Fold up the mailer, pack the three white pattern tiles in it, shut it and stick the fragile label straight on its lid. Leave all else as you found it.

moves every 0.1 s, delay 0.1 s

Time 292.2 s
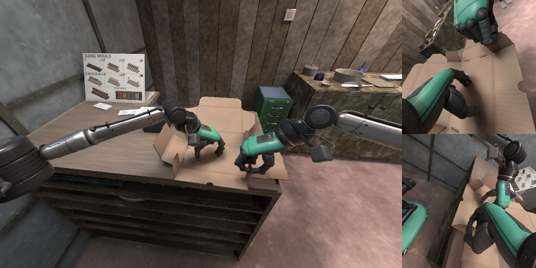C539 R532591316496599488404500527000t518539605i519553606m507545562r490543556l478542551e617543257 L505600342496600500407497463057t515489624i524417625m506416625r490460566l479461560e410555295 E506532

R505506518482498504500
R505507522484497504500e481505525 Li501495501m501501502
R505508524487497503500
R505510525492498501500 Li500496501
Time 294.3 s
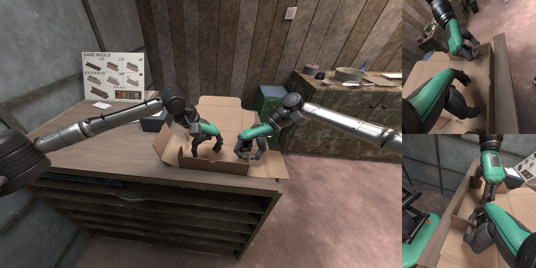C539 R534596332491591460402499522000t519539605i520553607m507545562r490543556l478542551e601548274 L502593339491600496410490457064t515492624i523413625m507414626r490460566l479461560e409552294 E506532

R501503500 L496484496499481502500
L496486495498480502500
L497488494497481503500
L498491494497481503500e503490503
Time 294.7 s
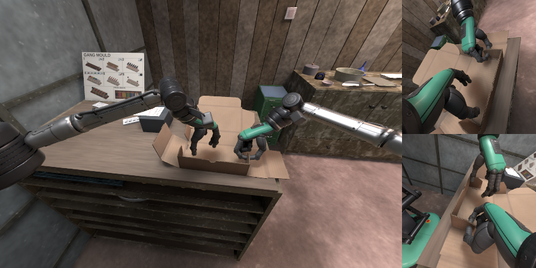C539 R534597332491591460402499522000t519539605i520553607m507545562r490543556l478542551e601548274 L500587337490599491426487434064t515493624i524413625m507414625r490460566l479461560e408548294 E506532

L499495494496482503500
L498498493495482503500
L498500493494482503500
L499500493494481503500
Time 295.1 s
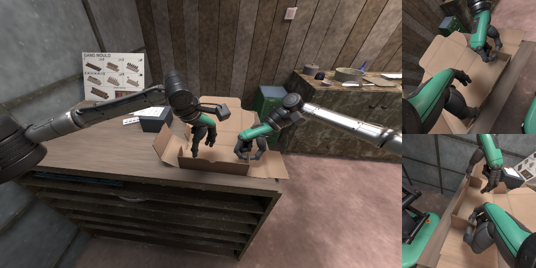C539 R534597332490591460402499522000t519539605i520553607m507545562r490543556l478542551e601548274 L499585334490598482446480418064t515493624i524413625m507414625r490460566l479461560e410545296 E506532

L499500493494481503500
L499500493494482503500
L499501493494483503500
L499504494495484503500
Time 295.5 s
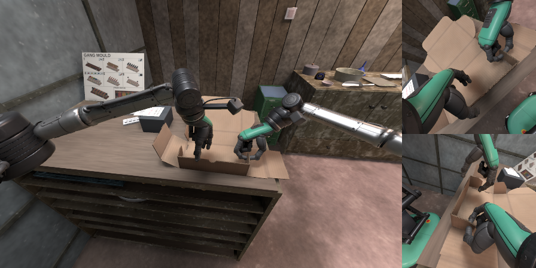C539 R534597332490591460402499522000t519539605i520553607m507545562r490543556l478542551e601548274 L499584331492596472471471409064t515493624i524413625m507414625r490460566l479461560e413545297 E506532

L499512497497489502500
L500520501498495501500e502505500
L500523506499498500500e501506500
L501523508
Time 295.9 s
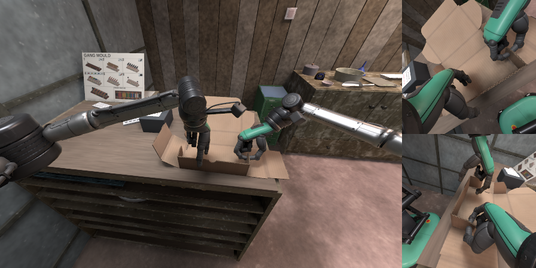C539 R534597332490591460402499522000t519539605i520553607m507545562r490543556l478542551e601548274 L498590330494594466484466407064t515493624i524413625m507414625r490460566l479461560e416546298 E506532

L501520508
L501516507
L501514504
R500501499t500507497i501492495 L500514501i500499500
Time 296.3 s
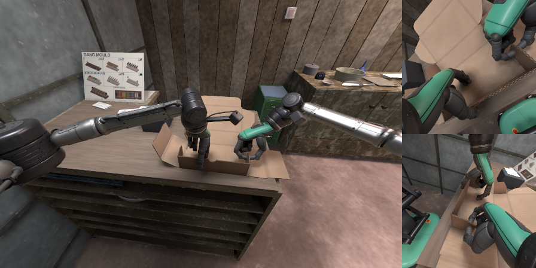C539 R534597332491591460402499522000t519539605i520553607m507545562r490543556l478542551e601548274 L499597333495594467484466407065t515495624i524415625m507415625r490460566l479461560e416549298 E506532

R499500498t500502499i500497498 L500514500i500497500m500498500
R499498498499501500500t501499500i500501500 L499514500t501495501i500495501m500496501
R499494497t501498500 Lt501493501
R499489498500501500500t501498500i500502500 L499514499497500502500t501492501i501493501m500495501
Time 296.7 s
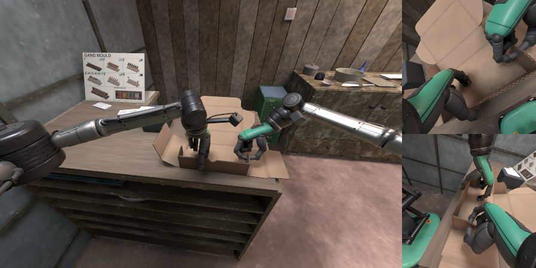C539 R534596331490591460403500523000t518538605i521554607m507546562r490543556l478542551e601548275 L499597334496595469484469406066t514499624i523418625m506416625r490460566l479461560e416549298 E506532

R500480500t501497500i500503500e505489497 Lt501491501i501491501m500494501
R502472502502501500500t500494501i499507500m500499502r500499501l500499501e506486496 Lt501491501m500493501
R508469503506501502500t499490502i498512501m500498506r500499504l500498504e512487490 L499514499t501492501i502489500
R516472504511502503500t498485501i497516501m500498507l500499503 Lm500493501
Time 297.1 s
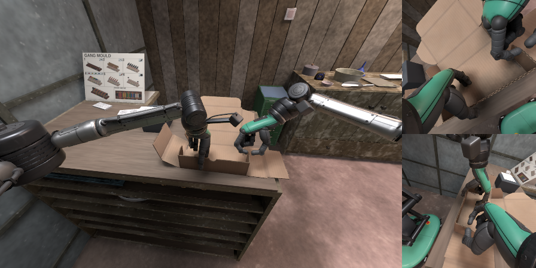C539 R535587330490592463403499524004t519533606i520559607m507545564r490542557l478541552e604545273 L499597334496595470484469406062t515494624i523418626m506415625r490460566l479461560e416549299 E506532

R522477505516503503500t497487501i497515500m500499507r500499507l501499506 Lt501494500i502488499
R524479506518503503500t497491501m500500506 Lt501494500i502487500m500492501
R524481506518503504500t498496500r500499504l501499504 Li502486500
R524482505517503504500t500498499i499501500r500500502 Li503486499m501492501
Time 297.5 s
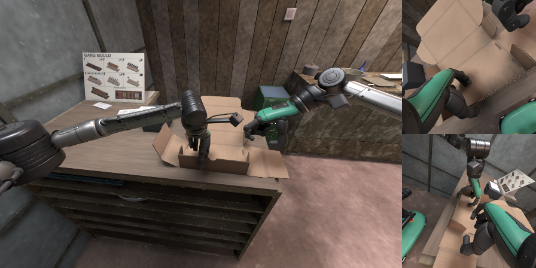C539 R543577332484598485404489526026t515518607i517576607m507543573r490541564l479539558e612541265 L499597334495595470484470406061t515492624i523417625m506415625r490460566l479461560e416549299 E506532

R520486505514503503500t501499499 Lt501496500i503485499
R514490505510502502500 Lt501497500m501492501
R508495504505501501500 Li503484499
R503499504502500501500 Lt501498500i503483499m500492501
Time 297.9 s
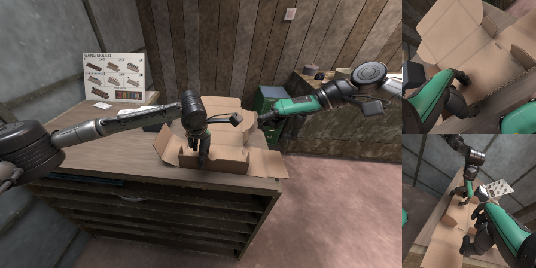C539 R550571334480598505406479526028t516517607i516577607m507543574r490541566l479539560e618541255 L499597334495595470484470406060t515491624i523417625m506414625r490460566l479461560e416549299 E506532

Lt500499500m500491501
Li503482498
Li503481498
R501502503 Lt500499500
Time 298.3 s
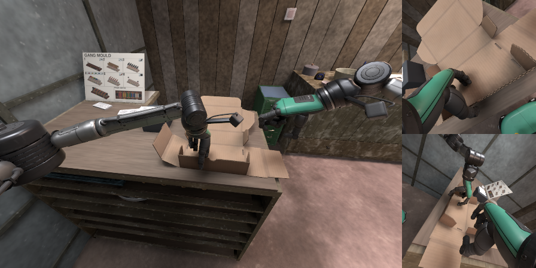C539 R550570334479598506406479526028t516517607i516577607m507543574r490541566l479539560e619541254 L499597334495595470484470406062t515492624i523416625m506414625r490460566l479461560e416549299 E506532

Li503481498m500491501
Lt500499501i504480498
R501502504
Li504479498
R501503504 Li504479497
Li504478497m500491502
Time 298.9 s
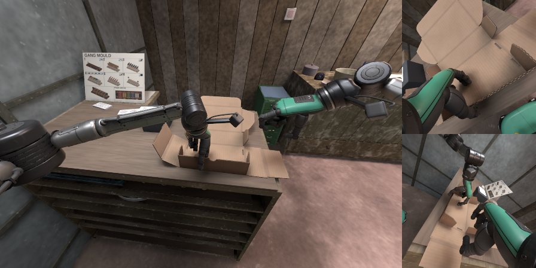C539 R550571334479598506406479526028t516517607i516577607m507543574r490541566l479539560e619541254 L499597334495595470484470406065t515494625i523416625m506413625r490460566l479461560e416549299 E506532

R501502504
Li504479497
Rt504502501i500503502m500500502 Li501498500m500499500r500500499l500500499
Rt527515504i500519507m499499515r500499507l500500501 Lt500493500i499508501m500505500r500500497l500500497
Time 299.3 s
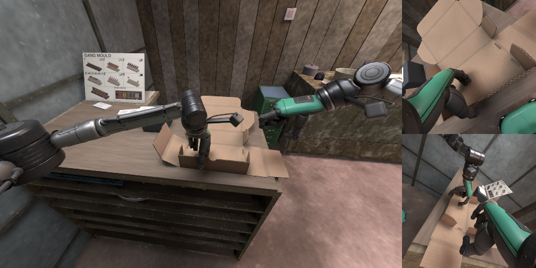C539 R550571334479598506406479526028t516517607i516577607m507543574r490541566l479539560e619541254 L499597334496595471484470406068t515494625i525410625m506412626r490460566l479461560e416549299 E506532

Rt546535497i502539506m497528545r499507532l500500514 Li499510501l501500497
Rt546553483i508554492m497581543r494547553l492521540 Lm500503500r500500497
Rt523561469i508543484m499601513r494592532l483564536 Lm500501499r500500497l501499497
Rt495553469i508520489m501574485r494589500l478579508 Lr500500497
